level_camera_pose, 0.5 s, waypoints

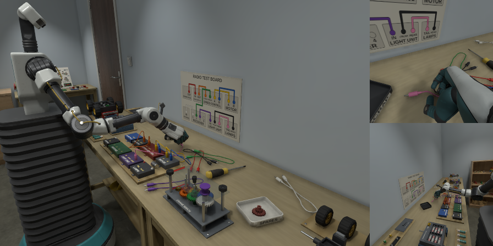R -44 489 1207, 10 88 47, 96 3 -26, 7, tips 17 31 106, 18 63 108, 6 43 74, -10 40 66, -21 39 59. Base. Camera 533, -1 31 95, 100 3 0
R489622552510588547596503474007t500500500i500500500m500500500r500500500l500500500 B500500500

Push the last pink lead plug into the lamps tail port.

R493622553488588546599507513007i499500501
